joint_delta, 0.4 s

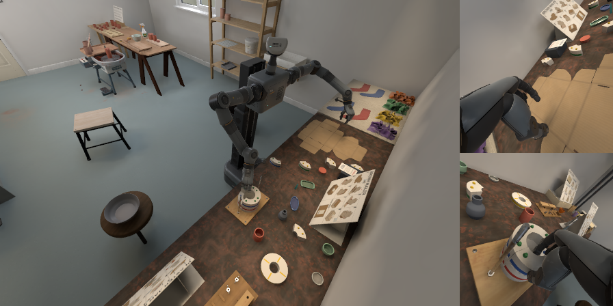R joints 46 109 -101 120 19 -43 129, 405 -537 851, 2 1 -100, 57 -82 0, 14, tips 16 25 123, 25 67 124, 6 45 63, -14 42 57. L joints 13 94 -32 86 127 -39 -47, 518 540 907, 3 -4 -100, -90 44 -5, 31, tips 16 -14 123, 26 -78 125, 6 -44 75, -13 -40 66. Torso joints 682. Base. Camera 787 -1113 1859, -48 50 -72, 69 72 4

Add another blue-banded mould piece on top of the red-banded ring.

R500500500500499500501505t500496500i500504500m500500500r500499501 L500500500500500500500499t500500500i500500500m500500500r500500500 B500500500
